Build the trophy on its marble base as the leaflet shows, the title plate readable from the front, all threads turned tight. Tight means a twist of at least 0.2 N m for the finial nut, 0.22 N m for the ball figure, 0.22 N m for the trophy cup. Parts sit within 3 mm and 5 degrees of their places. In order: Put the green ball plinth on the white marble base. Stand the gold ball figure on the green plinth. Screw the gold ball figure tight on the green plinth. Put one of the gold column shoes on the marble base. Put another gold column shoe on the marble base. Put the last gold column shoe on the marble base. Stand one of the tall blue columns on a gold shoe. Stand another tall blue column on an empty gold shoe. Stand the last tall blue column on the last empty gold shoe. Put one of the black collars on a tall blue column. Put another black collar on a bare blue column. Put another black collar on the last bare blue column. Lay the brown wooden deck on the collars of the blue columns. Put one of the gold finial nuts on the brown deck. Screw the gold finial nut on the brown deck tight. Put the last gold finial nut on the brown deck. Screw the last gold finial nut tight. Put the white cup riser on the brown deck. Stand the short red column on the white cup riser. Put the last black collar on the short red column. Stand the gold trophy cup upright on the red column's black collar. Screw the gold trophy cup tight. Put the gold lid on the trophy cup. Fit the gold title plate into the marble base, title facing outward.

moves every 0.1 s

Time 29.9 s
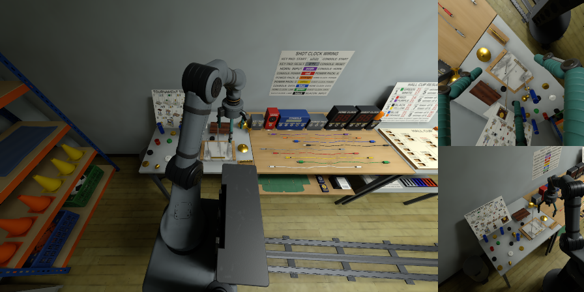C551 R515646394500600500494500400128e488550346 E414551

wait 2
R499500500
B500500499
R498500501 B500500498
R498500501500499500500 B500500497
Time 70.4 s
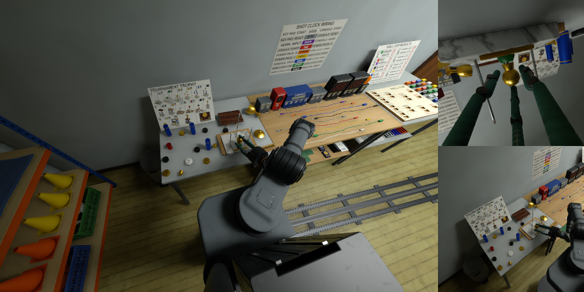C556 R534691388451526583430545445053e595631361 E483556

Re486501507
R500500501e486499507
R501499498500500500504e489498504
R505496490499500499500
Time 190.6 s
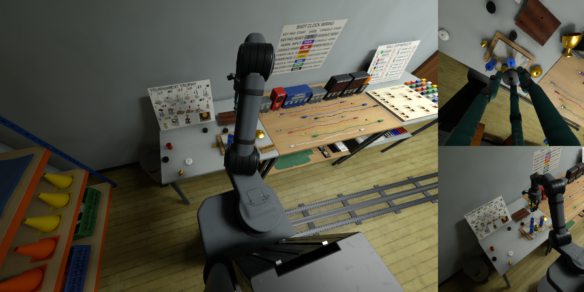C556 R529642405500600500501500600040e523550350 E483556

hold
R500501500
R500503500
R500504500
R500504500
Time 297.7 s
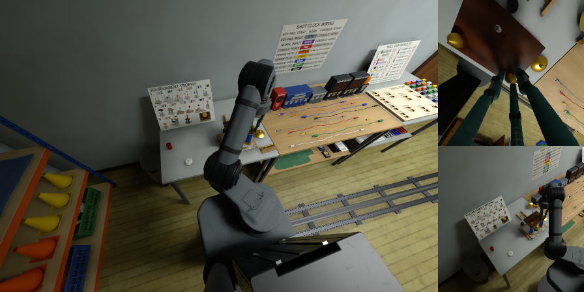C556 R549664394500600500481500598032e526561348 E483556

R500500500500441500500
R500500500500442500500
R500500500500442500500
R500500500500441499500e500499501
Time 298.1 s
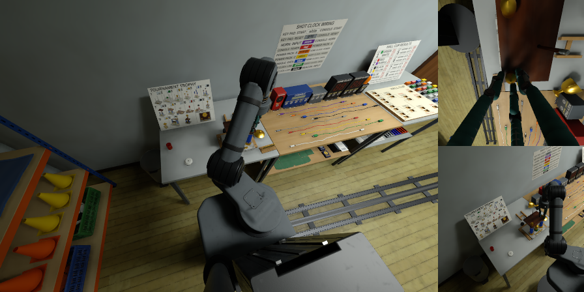C556 R549664394500600500412500547032e527559349 E483556

R500500500500441499500
R500500500500442500500
R501500500499442500500
R501500500499441500500
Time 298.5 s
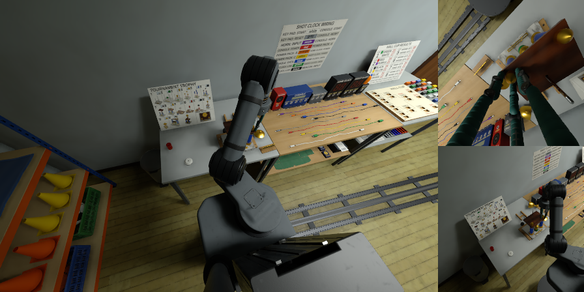C556 R549664394500600500408500462032e528558349 E483556

R499500500500455500484
R499500499500478500500
hold
hold
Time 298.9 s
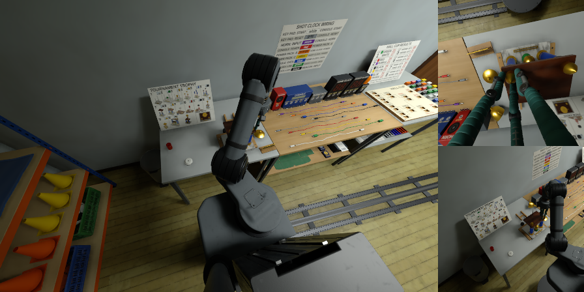C556 R549664394500600500431500427027e529557350 E483556

hold
hold
hold
hold
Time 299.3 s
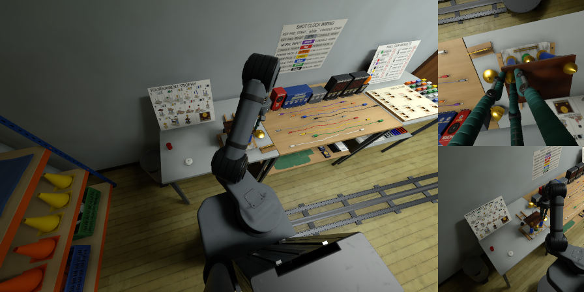C556 R549664394500600500431500428026e529557350 E483556

R500500500500513500500
R500500500500537500500
R500500500500553500500
R500500500500558500500
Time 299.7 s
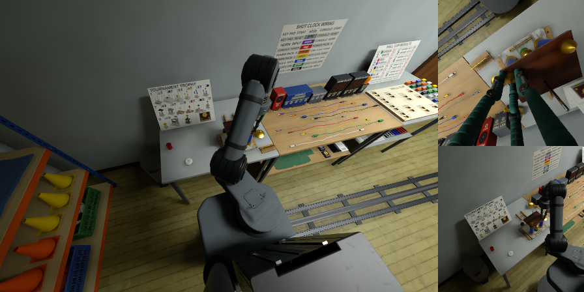C556 R549664394500600500406500467026e528558349 E483556

R500500500500559501500
R500500500501559501500e497507497
R500500500501558500500
R500500500500558500500
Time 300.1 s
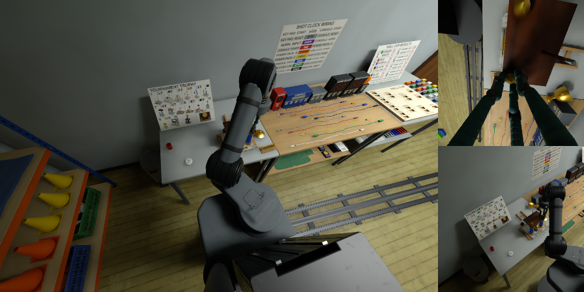C556 R549665394500600500415500552026e527560349 E483556

R500500500500559500500
R500500500501559500500
R500500500501558500500
R500500500500558500500
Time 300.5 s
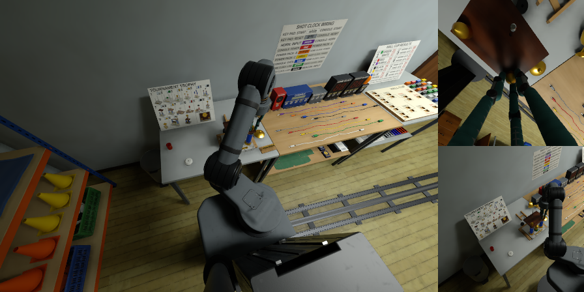C556 R549665394500600500486500599026e526562348 E483556

R500500500500559500500
R500499500500559500500
R500499500501558500500
R500499500501558500500
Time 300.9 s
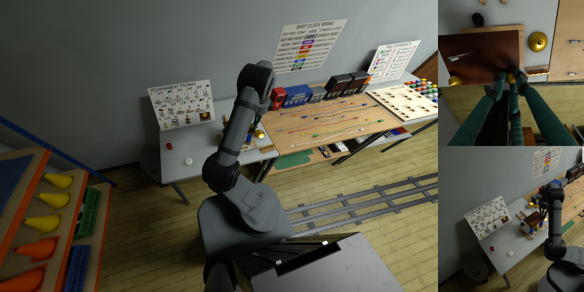C556 R549665394500600500568500574026e525563347 E483556

R500499500501558500500e498506498
R500499500501559501500
R500499500501546500500
R500499500500522500500
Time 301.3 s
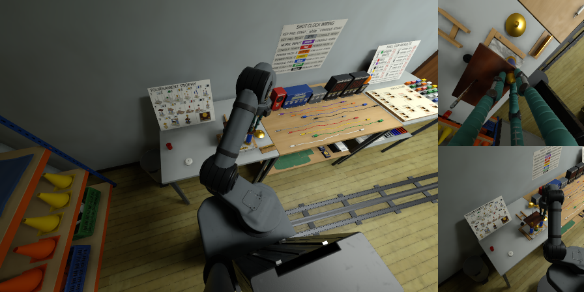C556 R549665394500600500600500502026e525565347 E483556

hold
hold
R500499500500500500510
R500499500500500500507
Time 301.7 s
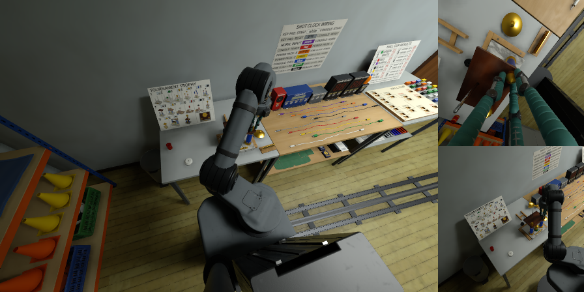C556 R549664394500600500600500497027e525565347 E483556

hold
hold
R500501500500496500500
R500501500500475500500
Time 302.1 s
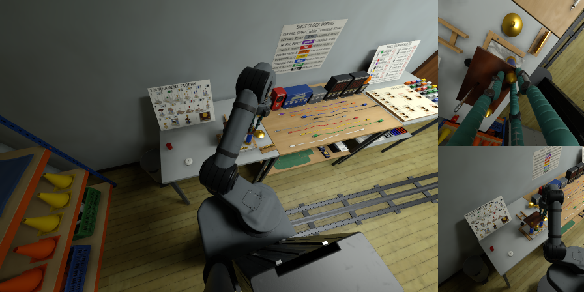C556 R549664394500600500600500499033e525565347 E483556

R500500500500453500500
R500500500500443500500
R500500500500442500500
R500500500500442500500
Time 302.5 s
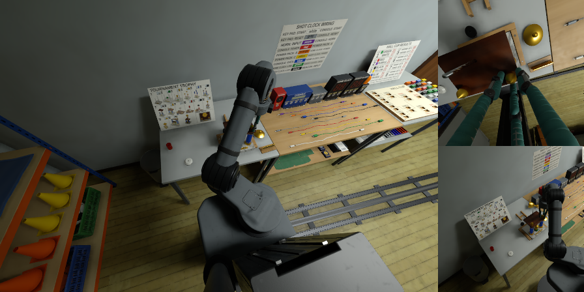C556 R549664394500600500572500570033e525563347 E483556

R500500499500441500500e501498500
R500500500500441500500
R500500500500442500500
R501500500500442500500
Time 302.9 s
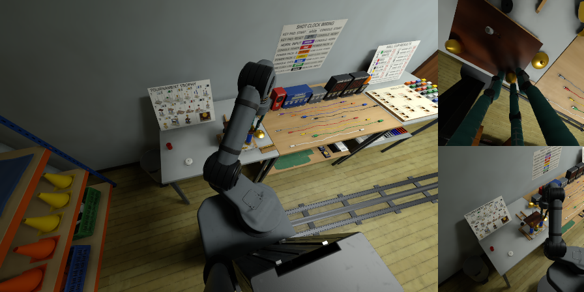C556 R549664394500600500491500600033e526562348 E483556

R500500500500442500500
R500500500500441500500
R500500500500441500500
R500500500500442500500
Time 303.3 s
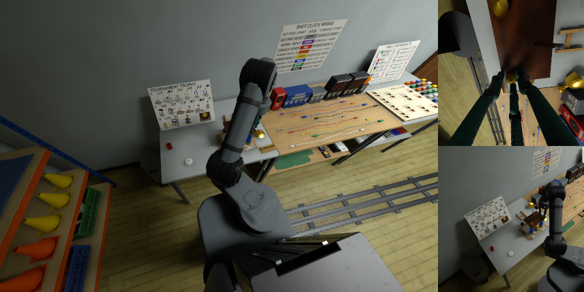C556 R549664394500600500417500556033e527559349 E483556

R500500500500442500500e501500501
R500500500500441499500
R499500500500441499500
R500500500499442500500
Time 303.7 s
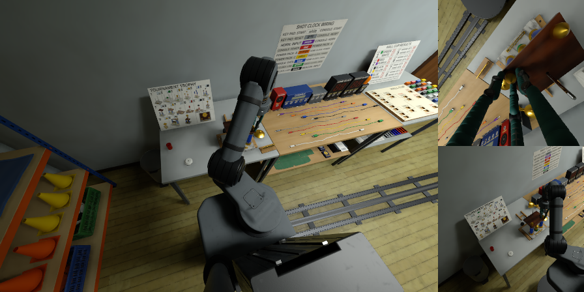C556 R549664394500600500404500472033e528558349 E483556

R501501500499446500484
R501501500500466500500
R499500500500488500500
R500499500
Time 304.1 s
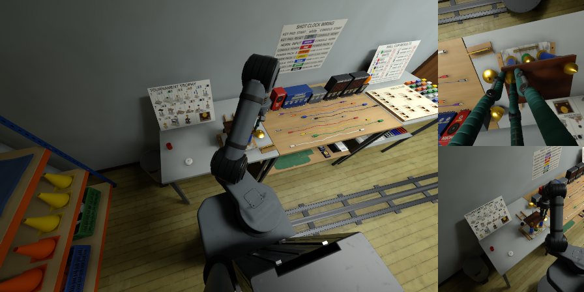C556 R549665394500600500431500427026e529558350 E483556

hold
hold
hold
hold
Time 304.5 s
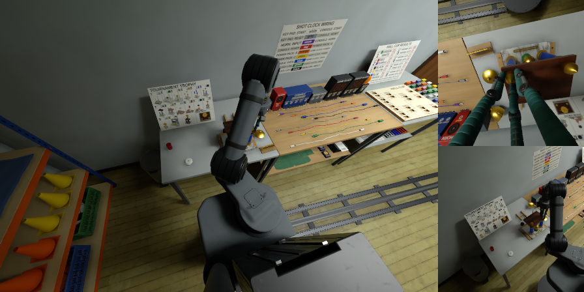C556 R549665394500600500431500428025e529558350 E483556

R500499500500504500500
R500499500500524500500
R500499500500546500500
R500499500500557500500
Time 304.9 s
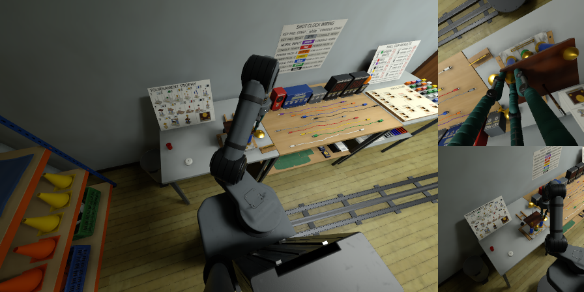C556 R549665394500600500410500456025e528558350 E483556

R500499500500559500500
R500499500500558500500
R500499500501558500500
R500499500501559500500
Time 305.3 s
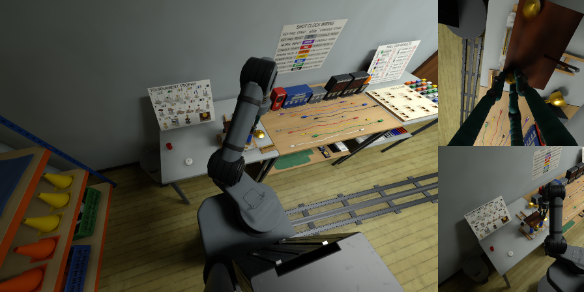C556 R549665394500600500409500542025e527559349 E483556

R500499500501559500500e497506498
R500499500501558500500
R500499500501558500500
R500499500501559500500
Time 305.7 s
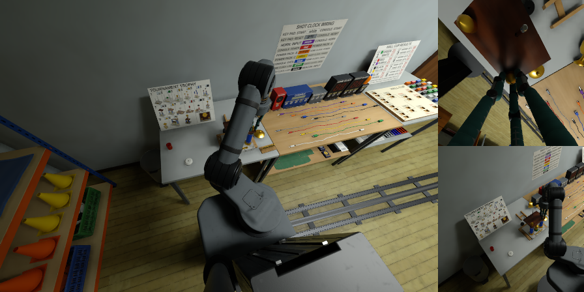C556 R549665394500600499475501597025e526562348 E483556

R500499500501559500500
R500499500501559500500
R500499500501558500500
R500499500501558500500
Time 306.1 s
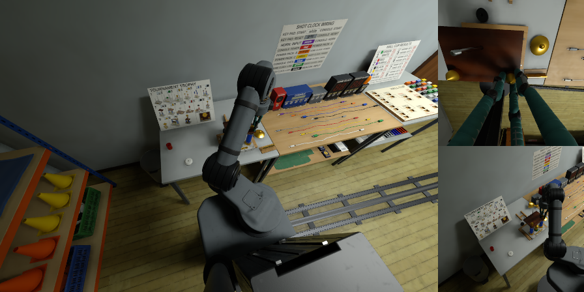C556 R549665394500600500559500581025e526563348 E483556

R500499500501558500500e497506496
R500499500500559500500
R500499500500555500500
R500498500501534500500
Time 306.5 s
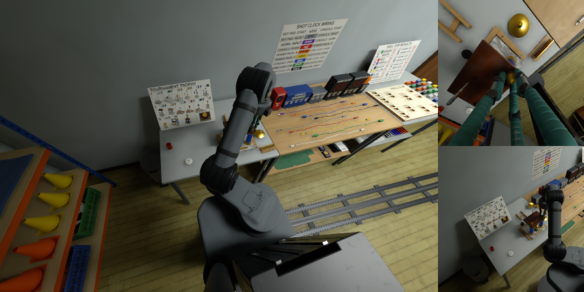C556 R549665394500600500600500508025e525565347 E483556

R500498500501512500500
hold
hold
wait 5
R500497500500500500510
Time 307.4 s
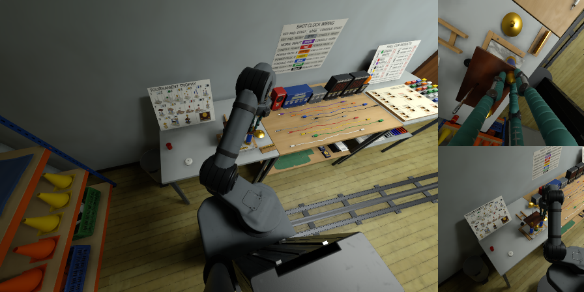C556 R549665394500600500600500497025e525565347 E483556

R500497500500500500507
hold
hold
R500502500500487500500
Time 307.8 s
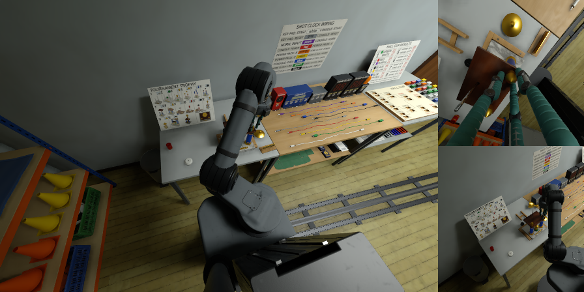C556 R549664394500600500600500497033e525565347 E483556

R500501500500466500500
R500500500500451500500
R500500500500446500500
R500500500500445500500
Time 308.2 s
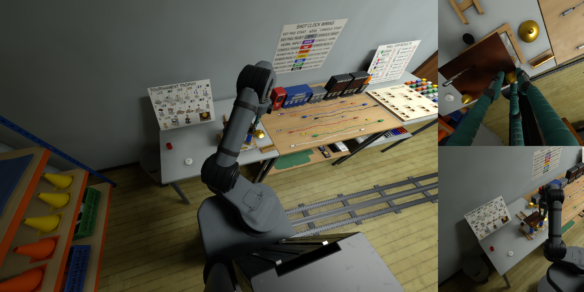C556 R549664394500600500582500558032e525563347 E483556

R500500500500445500500
R500500499500445500500
R500500499500446500500e502499502
R500500500500446500500
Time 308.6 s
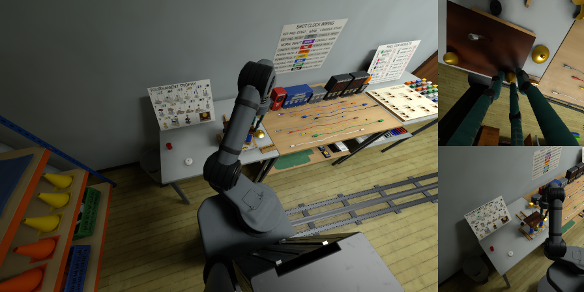C556 R549664394500600500513500599032e526562348 E483556

R500501500500445500500
R500501500500445500500
R500500500500446500500
R500499500500446499500
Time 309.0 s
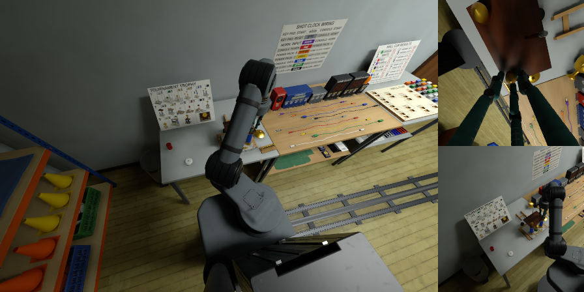C556 R549665394500600500436500577032e527560348 E483556

R500500500500445499500
R500500500500445500500
R500500500499446500500e502500503
R501500500499446500500
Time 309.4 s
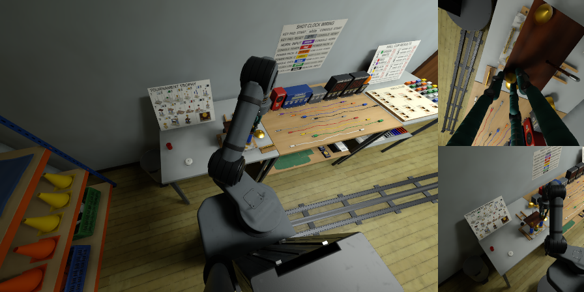C556 R549665394500600500400500505032e527559349 E483556

R500500500500445500500
R500500500500457500484
R500500500500480500500
hold
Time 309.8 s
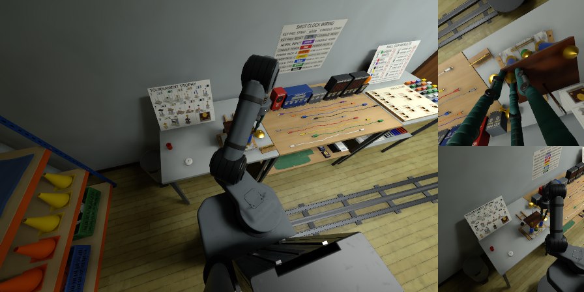C556 R549665394500600500415500448027e528558349 E483556

R500500500500500500500
hold
hold
hold
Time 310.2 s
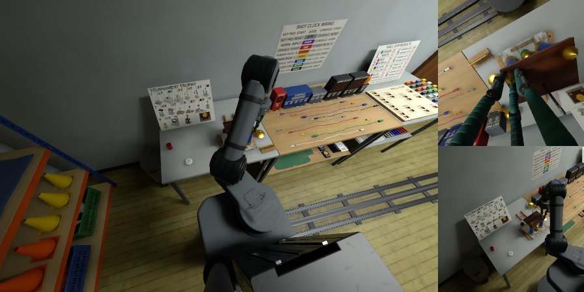C556 R549665394500600500415500448026e528558350 E483556

hold
R500500500500513500500
R500500500500537500500
R500500500500553500500
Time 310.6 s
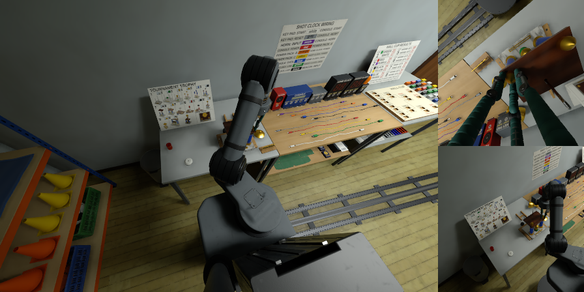C556 R549665394500600500404500471025e528558349 E483556

R500500500500558500500
R500500500500559500500
R500500500500558500500
R500500500500558501500e497507496
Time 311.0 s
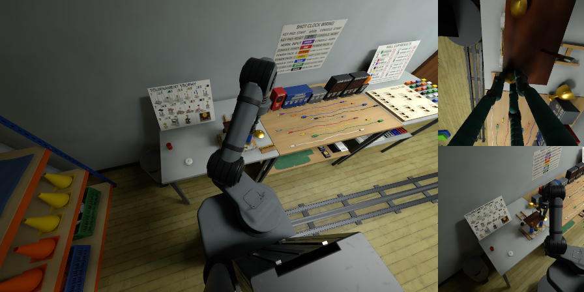C556 R549665394500600500417500555025e527560349 E483556

R500500500501559501500
R500500500501559500500
R500500500500559500500
R500500500500559500500
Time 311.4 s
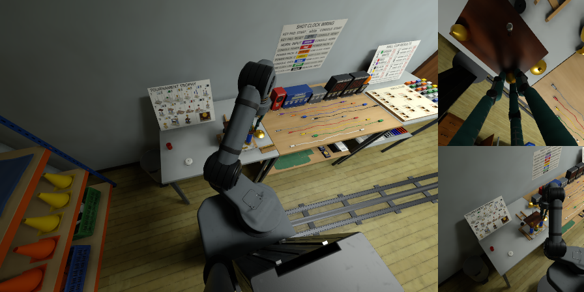C556 R549665394500600500490500600025e526562348 E483556

R500500500500558500500
R500500500500558500500
R500500500500559500500
R500500500500559500500
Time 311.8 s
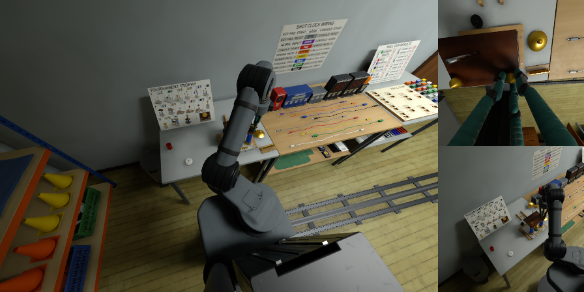C556 R549665394500600500571500571025e525563347 E483556

R500499500500559500500
R500499500500551500500
R500499500501537500500
R500500500501522500500
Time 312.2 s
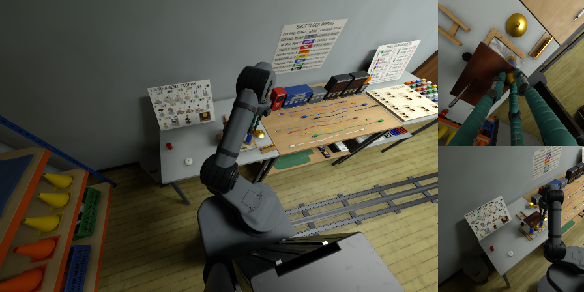C556 R549665394500600500600500506025e525564347 E483556

R500500500500510500500
hold
hold
R500500500500502500518
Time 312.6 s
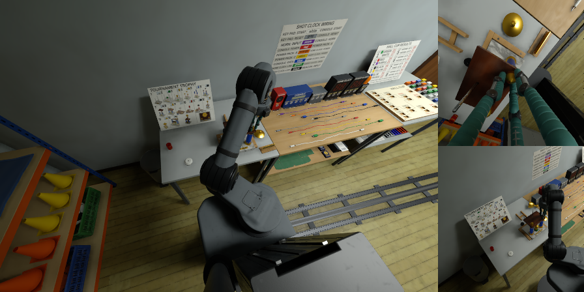C556 R549665394500600500600500499025e525564347 E483556

hold
hold
hold
hold
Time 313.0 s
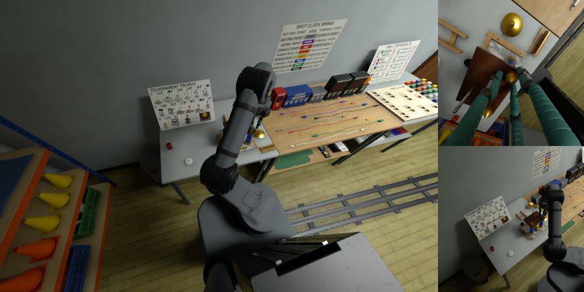C556 R549665394500600500600500497044e525564347 E483556

hold
R500497500
R499486500500499500500
R497473499500497500528
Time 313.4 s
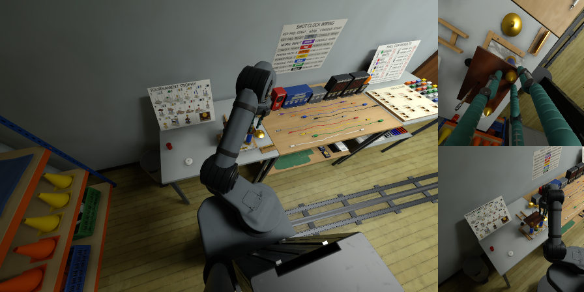C556 R549662394500600500600500498043e524563346 E483556

R486466495500489500500
R474467490500480500500
R460481487500470500500
R451497484499463500500e470492480
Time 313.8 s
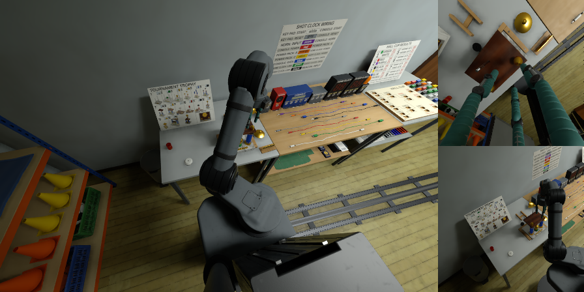C556 R538650391500600501597499526066e517555339 E483556

R448507483499461500500
R448509482499461500500
R449510483499460500500
R448510483500460500500
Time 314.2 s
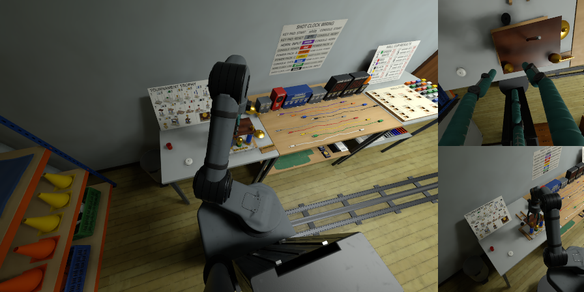C556 R516653383500600500565500576071e504553331 E483556

R448509483500461500500
R448508482500461500500
R448509483499461501500
R448510483499461501500
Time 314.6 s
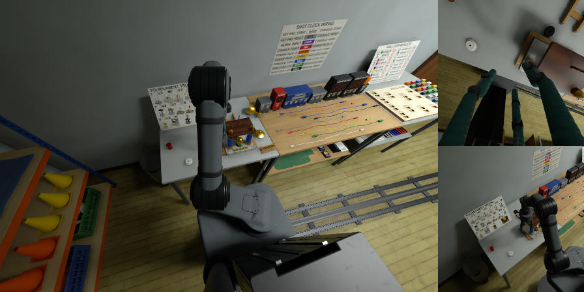C556 R493657376500600500510500599072e493552326 E483556

R449510483500461500500
R449509483500461500500
R448509482500461500500
R449511483500462501500
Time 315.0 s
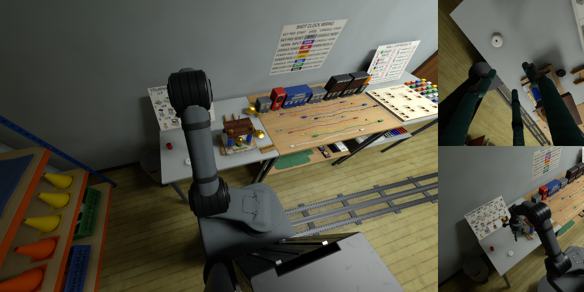C556 R470662368501600500452500588071e481553322 E483556

R451517484500464501500
R456525486500467501500
R468536490500476501500e478521506
R481547495500486501500e482528512
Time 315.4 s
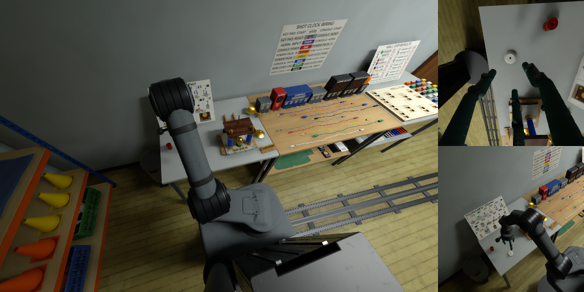C556 R452672362501600500417501555071e470559322 E483556

R492552498500494501500
R499552501
R502543501
R502530501
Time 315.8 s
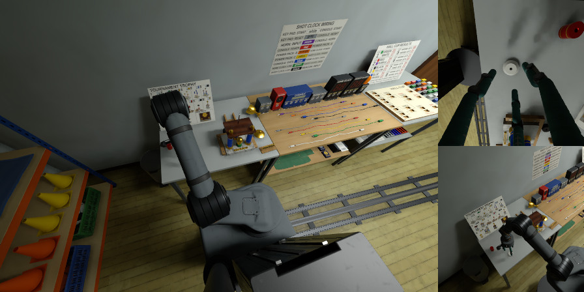C556 R450694361500600499413501550072e465572330 E483556

R501515501
hold
hold
hold
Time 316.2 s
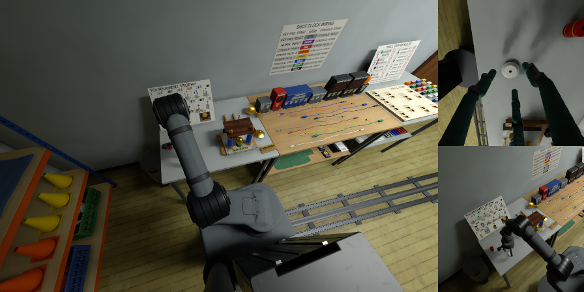C556 R450698361500600500414500551071e464575332 E483556

hold
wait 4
R500502500
hold
hold
